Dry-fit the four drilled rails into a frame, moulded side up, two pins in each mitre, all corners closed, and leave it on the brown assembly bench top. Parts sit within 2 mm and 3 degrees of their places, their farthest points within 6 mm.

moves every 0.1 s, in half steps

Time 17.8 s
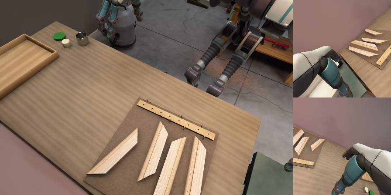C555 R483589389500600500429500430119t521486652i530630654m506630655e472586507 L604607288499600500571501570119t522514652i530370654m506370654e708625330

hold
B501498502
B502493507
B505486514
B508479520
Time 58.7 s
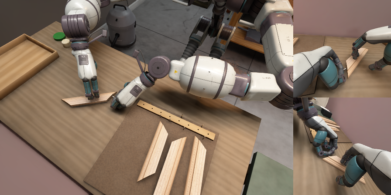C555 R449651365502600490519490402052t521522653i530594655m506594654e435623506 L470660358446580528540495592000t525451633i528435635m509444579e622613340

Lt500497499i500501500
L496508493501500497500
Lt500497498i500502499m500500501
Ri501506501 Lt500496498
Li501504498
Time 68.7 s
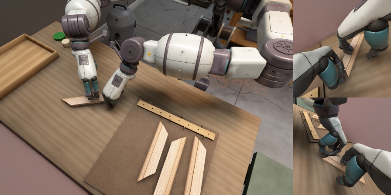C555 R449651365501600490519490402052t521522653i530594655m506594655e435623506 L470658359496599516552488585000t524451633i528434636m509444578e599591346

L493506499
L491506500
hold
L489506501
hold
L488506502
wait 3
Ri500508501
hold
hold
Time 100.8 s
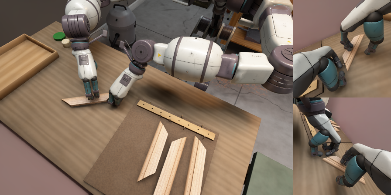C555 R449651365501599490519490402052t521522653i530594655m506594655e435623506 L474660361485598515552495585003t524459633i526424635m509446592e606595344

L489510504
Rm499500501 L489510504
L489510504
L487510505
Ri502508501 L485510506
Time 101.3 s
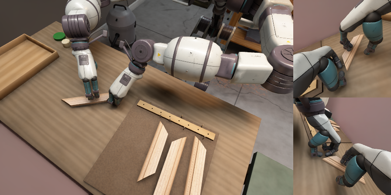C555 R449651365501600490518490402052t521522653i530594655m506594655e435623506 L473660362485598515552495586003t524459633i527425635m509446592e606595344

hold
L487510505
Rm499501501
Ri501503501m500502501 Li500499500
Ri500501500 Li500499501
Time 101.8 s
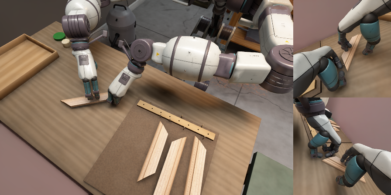C555 R449651365501599490518490402055t521522653i531600655m505594654e435623506 L472660363485598515552495585002t524458633i527426635m509446592e605595344

Ri500499500
Ri500498500 Li500498501
Ri500497501m501502502
Ri500496501m501503502
Ri499495501
Ri499494500m501503502 Li500498502
Ri499494500 Li499497502
Ri500493500m501503502
Ri500493500 L496508497
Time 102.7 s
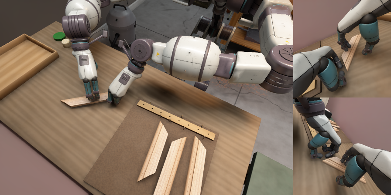C555 R449651365501599490519490402054t521522653i530598655m506594654e435623506 L473660363485598515552495585002t524458633i527426635m509446592e605595344

Ri500492500 L497506499
Ri500491500 L494508501
L489508504
Ri500490499m500504502
Ri500490499 L488508502
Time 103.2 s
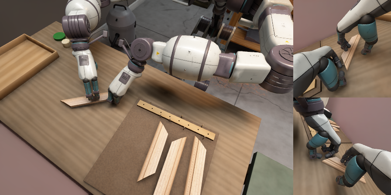C555 R449651365501599490518490402053t521522653i530597655m506593654e435623505 L473660364485598515552495585003t524458633i526423636m509446592e605595344

Ri500489499
L488508502
Rm499506502 Li500500501
Ri500489499
Rm499507502
Ri500489500
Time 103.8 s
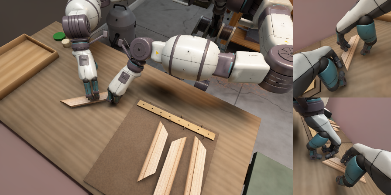C555 R449651365501599490518490402052t521521653i529595655m506593654e435623505 L472660364485598515552495585003t524459633i526424636m509446592e604595344

Rm500508503
Li500501500
hold
Ri500489499m500507502
hold
Ri501489499
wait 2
L491510500i500499500
hold
Li500499500
L491508500
L489508501e496490502
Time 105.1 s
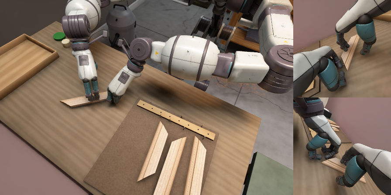C555 R449651365501599490518490402052t521521653i530594655m506595655e435623505 L472660364485598515552495585003t524459633i527425635m509446592e604595344

Ri501490499m500505502 Le496490502
hold
hold
Ri500492499
Rm499504502
hold
hold
Ri501493499 Li500499501
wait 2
Ri501494500m500504502 L491508500i500499502
L492510502
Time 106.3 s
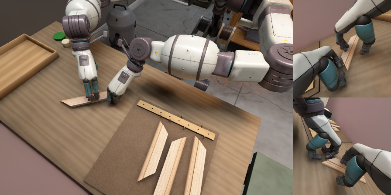C555 R449651365501599490518490402052t521521653i530593654m506595654e435623505 L472660365485598515552495585003t524459633i527425635m509446592e603594345

Rm500503502 L491510505
Ri501494500 L491510505i500500501
Rm499503502 L489510504
Ri501495500
Ri501496501m499503502 L489512501
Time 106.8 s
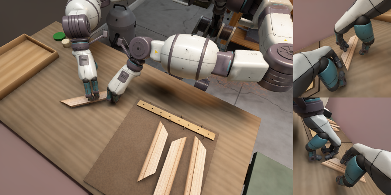C555 R449651365501599490518490402051t521521653i530592654m506595654e435623505 L471660365485598514552495585003t524459633i526425635m509446592e603594345

L489512501
hold
Ri501497501
hold
Ri502498500
hold
Ri502499500
hold
Ri502500501m500502502
hold
Li500499501
Ri501500501
Ri501501501 L492510502
Rm499502501 L495508503
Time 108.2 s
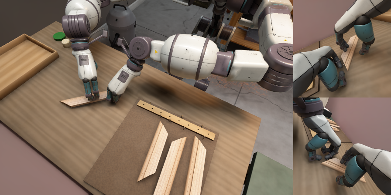C555 R449651365501599490518490402052t521522653i530593654m506595655e435623505 L471660365485598515552495585003t524459633i526424636m509446592e603594345

L491508505
Ri501502501m499501501 L487508505
L484510504
L485510501
Ri501503501 L488510500i500501500
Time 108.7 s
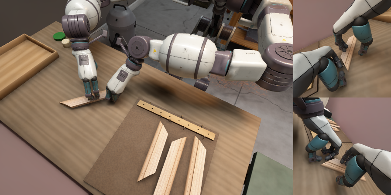C555 R449651365501600490518490402052t521522653i530592654m505595654e435623506 L470660366485598515552495585004t524459633i526424636m509446592e602594345

hold
Ri501504501m500500501
L494510501
hold
Ri501505501 Li500501499
hold
Ri500506502
hold
Rm501499502 Li500502500
Ri500507501
Ri500507501m501499501
Li501503500
Ri500508501m501499501 L496508500
L497506499
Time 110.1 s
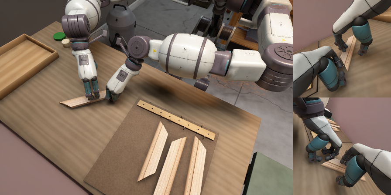C555 R449651365501599490519490402052t521522653i530592655m506595655e435623506 L470660366486598515552495585004t524459633i527424635m509446592e602594345

L494506501
Ri499509501 L490506503i500503499
Rm501498500 Li500504499
L490506503
Ri499510501
hold
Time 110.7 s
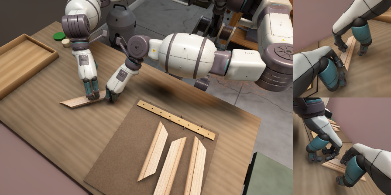C555 R449651365501600490519490402052t521522653i530593654m506595654e435623506 L470660367486598515552495585004t524459633i526424636m509446592e601594345

Rm500498501 L492508502i501504498
Ri500511501 Li501505498
hold
Li501505498
Ri500512502
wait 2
L499504498
Ri501513502 L506502494i501505497
L510500490
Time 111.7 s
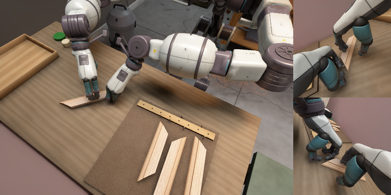C555 R449651365501600490519490402052t521522653i530593655m506595655e435623506 L471659366486598515552495585002t524459633i527426635m509446592e602594345

Ri501513501 L513500486
Rm499495500 L507502484i500499501
Ri500507500 Li499497502
Ri500500499 Li499496502
Ri500495499m500499504 L495504498
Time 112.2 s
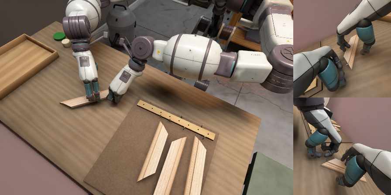C555 R449652364500600491519491402057t521522653i530605656m506592651e435623505 L473659364486598515552495585002t524459633i527426635m509446592e605594344

Ri500494500m500500505
Ri500493500
Ri499492500m500500506
Ri499492500m500501506
Ri499493499
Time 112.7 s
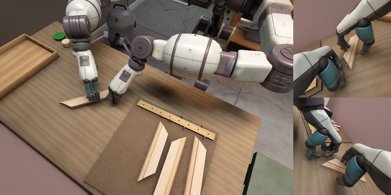C555 R449651364500600490519491402053t521521653i530598655m506592653e435623505 L473659365486598515552495585003t524459633i527425635m509446592e605594344

Ri500493499m500502505
Rm500503505
Ri500492499
Ri500492499m499505506
Ri499491499 L495506498
Ri499490498m499506505
Rm499507505 L495506498
hold
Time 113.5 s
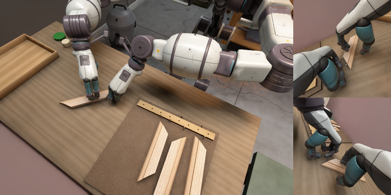C555 R449651365500600490519490402050t521521653i529590653m506593655e435623505 L473658365486598515552495585003t524459633i527425635m509446592e605594344

Rm500506504
Ri501503501 L497496495t500501500e504486500
Ri501506501 L501478493
Ri501507501m499506504 L503456489
Ri500508501 L508440486499502498500
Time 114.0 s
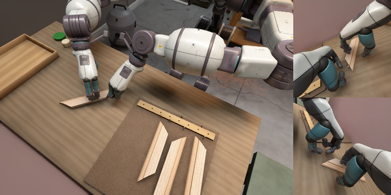C555 R449651365500600490519490402050t521522653i530590653m506594655e435623506 L474653365486598515552495585004t524459633i527425635m509446592e606590344

R496546500i500507501 L517436481492508493500e521448500
R496538500i500506501 L530448476479514486500
R496530500i500504501m499506504 L541466475466524480500
R496522500i500502501 L550488475454532475500
R495514498i500499500 L555498472448536472500e520444507
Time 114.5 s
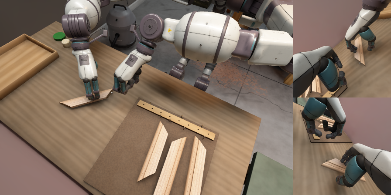C555 R449650365500600492519493402054t521522653i530598655m506595656e435622505 L486641358501599487569508572004t524459633i527425635m509446592e612577345

R496508497i500497500m499505503 L561502474447536470500e523444508
R497498499 L561502474447536470500e525444509
R497486499506498499500m499504501 L562500475447536470500e525448509
R495484503506492499500i500499500 L558502477452532471500e523458508
R490486510509484500500m501497498 L549502482461526478500e522468506
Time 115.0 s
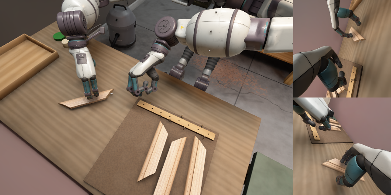C555 R448648366501600496522496402055t521522653i530595655m505599658e434621502 L501640351514582445589514544004t524459633i527425635m509446592e619563347

R484496513509480500500m501495497 L538504486471520484500
R484502513509482500500 L525504491480514488500
R487506509506486499500 L513502495489508492500
R493510504504492500500 L505500497495502496500
R498510501
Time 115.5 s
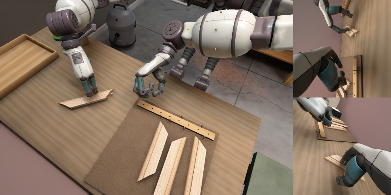C555 R445648369501600502535502406053t521522653i530594655m506595655e435620500 L508640348514570430594512531004t524459633i527425635m509446592e622560347

L500502500
R500502500
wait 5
L503498501
L504496503
hold
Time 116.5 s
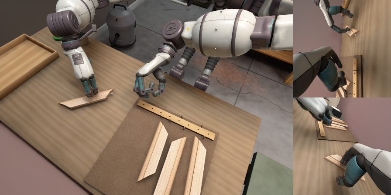C555 R445649369501600503535502406053t521522653i530594655m506595655e435620500 L508639348514570430594512531004t524459633i527425635m509446592e622560347

L502500499
hold
hold
R500504500
R500508500
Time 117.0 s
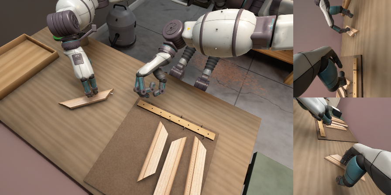C555 R445649369501600503535502406053t521522653i530594655m506595655e435621500 L508639348514570430594512531004t524459633i527425635m509446592e622560347

R500512500
R500514500
R500518500
R500528500
R500542500
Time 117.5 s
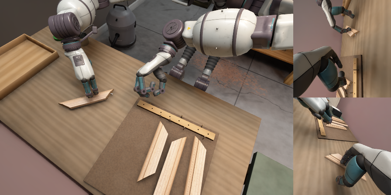C555 R445652369501600502535501406050t521521653i530592654m506592654e435622500 L508639348514570430594512531004t524459633i527425635m509446592e622560347

R500552500
R498554501i500504500m500504501
Ri500505501e501504497
Ri500506502m500506502
Rm500507502
